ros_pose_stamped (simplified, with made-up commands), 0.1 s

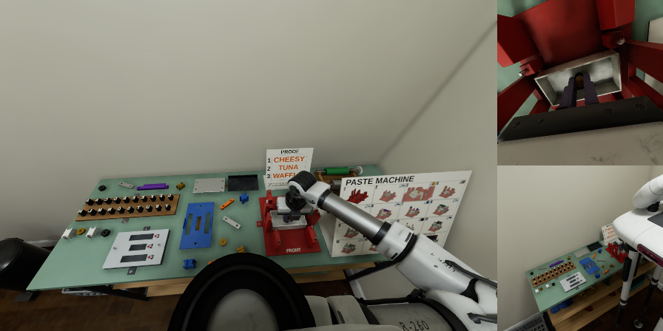R 528 -183 40, 1 1 -100, -8 -100 -1, 14. Base. Camera 250 -6 656, 68 -5 -73, -8 -100 0
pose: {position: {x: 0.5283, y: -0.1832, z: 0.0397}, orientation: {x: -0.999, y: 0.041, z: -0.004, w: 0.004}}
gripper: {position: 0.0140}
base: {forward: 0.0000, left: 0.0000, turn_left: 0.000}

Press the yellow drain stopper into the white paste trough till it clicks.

pose: {position: {x: 0.5285, y: -0.1827, z: 0.0401}, orientation: {x: -0.999, y: 0.041, z: -0.005, w: 0.004}}
gripper: {position: 0.0002}
base: {forward: -0.0001, left: 0.0002, turn_left: 0.000}
